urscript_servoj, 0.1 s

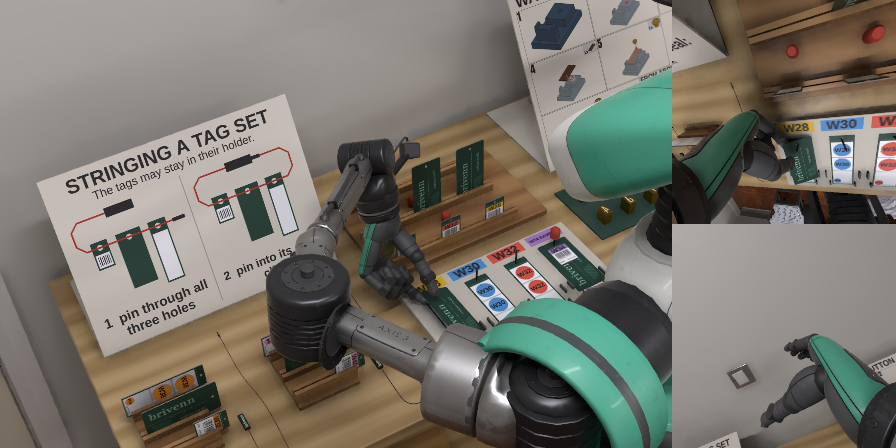R joints 95 83 -41 140 -128 75 -58, 457 -237 1324, 80 49 -34, 59 -75 31, 96, tips 15 -12 123, 21 106 124, 4 106 125, -13 107 122, -28 104 102. L joints 95 17 -98 79 105 -96 74, 403 3 891, -84 -5 -54, -51 -24 82, 5, tips 15 -33 125, 15 -61 126, 6 -44 72, -10 -42 63, -21 -39 58. Torso joints 237. Camera -266 766 1995, 54 -49 -69, -71 -70 -7
servoj([1.6609, 1.4473, -0.7230, 2.4365, -2.2266, 1.3052, -1.0137]) # right
rq_move(0) # right
set_thumb([0.015, -0.012, 0.123]) # right
set_index([0.021, 0.106, 0.124]) # right
set_middle([0.004, 0.106, 0.125]) # right
set_ring([-0.013, 0.107, 0.122]) # right
set_little([-0.028, 0.104, 0.102]) # right
servoj([1.6585, 0.2885, -1.7136, 1.3807, 1.8358, -1.6789, 1.2888]) # left
rq_move(241) # left
set_thumb([0.015, -0.033, 0.125]) # left
set_index([0.015, -0.061, 0.126]) # left
set_middle([0.006, -0.044, 0.072]) # left
set_ring([-0.010, -0.042, 0.063]) # left
set_little([-0.021, -0.039, 0.058]) # left
set_torso([0.237])

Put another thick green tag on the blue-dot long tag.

servoj([1.6612, 1.4455, -0.7232, 2.4365, -2.2274, 1.3068, -1.0137]) # right
servoj([1.6595, 0.3026, -1.7128, 1.3804, 1.8333, -1.6833, 1.2750]) # left
set_index([0.015, -0.062, 0.125]) # left
set_middle([0.006, -0.044, 0.073]) # left
set_ring([-0.010, -0.042, 0.064]) # left
set_little([-0.021, -0.039, 0.060]) # left
